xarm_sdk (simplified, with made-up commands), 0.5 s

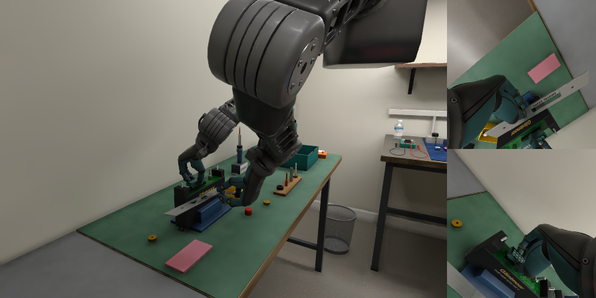R 438 94 136, -3 -31 -95, 97 -25 5, 15, tips 15 31 124, 24 61 125, 6 62 125, -10 43 56. L 332 165 137, 92 -29 -26, 25 -9 96, 0, tips 14 -41 124, 21 -53 125, 7 -53 125, -10 -43 56. Base. Camera 125 817 432, 28 -93 -24, -96 -29 -1
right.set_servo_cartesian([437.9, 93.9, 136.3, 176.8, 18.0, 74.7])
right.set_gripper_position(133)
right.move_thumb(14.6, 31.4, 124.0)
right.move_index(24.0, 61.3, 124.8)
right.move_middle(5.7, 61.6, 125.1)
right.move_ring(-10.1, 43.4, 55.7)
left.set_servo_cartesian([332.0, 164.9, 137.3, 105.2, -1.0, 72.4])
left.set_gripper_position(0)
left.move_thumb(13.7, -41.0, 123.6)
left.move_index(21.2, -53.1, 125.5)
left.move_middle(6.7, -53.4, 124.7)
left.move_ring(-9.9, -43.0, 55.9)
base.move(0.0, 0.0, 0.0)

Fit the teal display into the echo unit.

right.set_servo_cartesian([438.1, 93.3, 131.3, 176.7, 18.0, 74.7])
right.set_gripper_position(5)
right.move_thumb(17.5, 61.4, 111.9)
right.move_index(21.5, 46.8, 119.4)
right.move_middle(5.5, 49.2, 119.6)
right.move_ring(-10.0, 43.5, 55.7)
left.set_servo_cartesian([332.1, 164.8, 137.4, 105.2, -1.0, 72.4])
left.set_gripper_position(4)
left.move_thumb(13.7, -63.0, 113.6)
left.move_index(20.1, -38.4, 119.0)
left.move_middle(5.7, -44.4, 120.7)
left.move_ring(-9.9, -43.0, 55.8)
